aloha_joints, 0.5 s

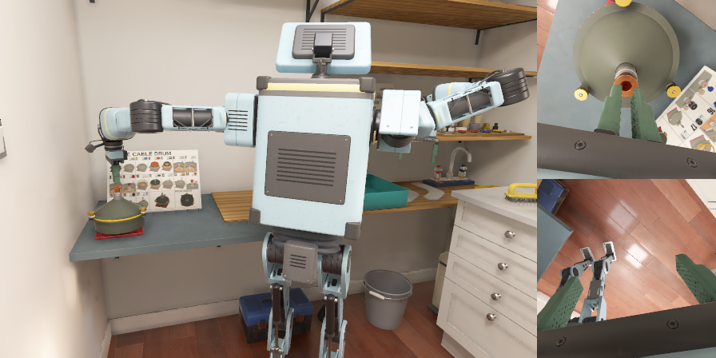R joints -20 116 29 126 108 -76 46, 326 -348 1117, 0 0 -100, 0 -100 0, 110. L joints 93 139 -98 83 94 -80 85, -91 761 1011, 0 0 -100, 61 79 0, 13. Torso joints 520. Base. Camera -1109 -191 1359, 92 30 -25, 31 -95 3
[1.625, 2.433, -1.713, 1.449, 1.644, -1.396, 1.486, 0.12, -0.350, 2.023, 0.499, 2.201, 1.893, -1.329, 0.805, 1.00, 0.520, 0.000, 0.000, 0.000]

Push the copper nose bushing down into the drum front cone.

[1.643, 2.431, -1.747, 1.447, 1.634, -1.371, 1.487, 0.12, -0.350, 2.023, 0.498, 2.201, 1.893, -1.329, 0.805, 1.00, 0.520, 0.000, 0.000, 0.000]
